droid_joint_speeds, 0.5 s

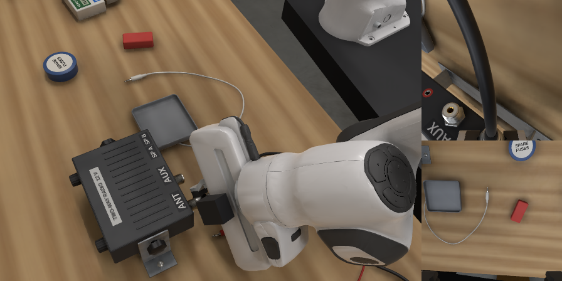R joints 4 -4 -2 120 6 59 -185, 608 -321 287, 10 9 -99, 9 -99 -8, 80. L joints 6 32 21 131 -14 -24 49, 599 29 58, 50 -49 -71, -7 80 -60, 17. Camera 714 293 619, -24 -52 -82, -92 38 3

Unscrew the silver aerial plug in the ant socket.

[0.00, 0.00, 0.00, 0.00, 0.00, 0.00, 0.00, 0.00, -0.27, 0.16, 0.22, -0.01, -0.15, -0.19, 0.04, 0.66]
